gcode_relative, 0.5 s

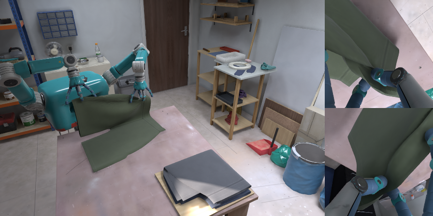R 381 -91 1133, 41 -8 -91, 89 -19 42, 1, tips 0 5 119, 75 0 121, 0 20 121, -75 0 122. L 450 263 1034, 0 0 -100, -98 20 0, 0, tips 0 -5 119, 76 0 121, 0 -19 120, -76 0 121. Base. Camera 1493 -470 1659, -66 57 -48, 67 74 -4

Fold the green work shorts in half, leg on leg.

T1 G91 G1 X-0.6 Y0.5 Z-0.3 A0.0 B0.0 C0.0 S0.0
T2 G91 G1 X-1.8 Y0.5 Z0.0 A0.0 B0.1 C-0.2 S0.0
M100 (base) 1.1 0.4 -0.4
